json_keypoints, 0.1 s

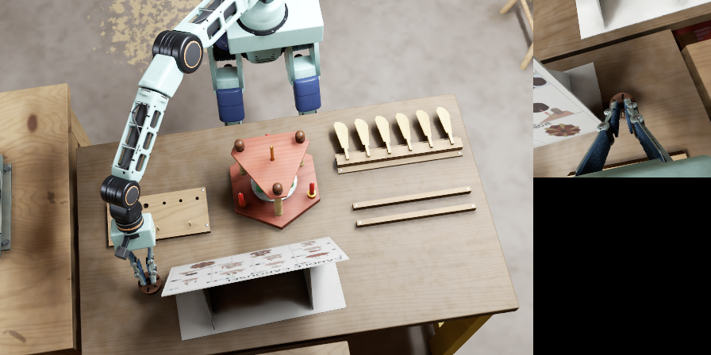R 716 -388 70, 43 1 -90, 2 -100 0, 12. Base. Camera 1286 -96 1747, -43 2 -90, 14 99 -4
{"arm": {"points": [664.4, -389.0, 178.7, 715.3, -371.8, 70.2, 715.9, -404.0, 70.2]}, "base": [0.0, 0.0, 0.000]}

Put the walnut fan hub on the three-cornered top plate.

{"arm": {"points": [662.8, -384.9, 230.1, 713.8, -373.4, 121.6, 714.2, -393.8, 121.5]}}
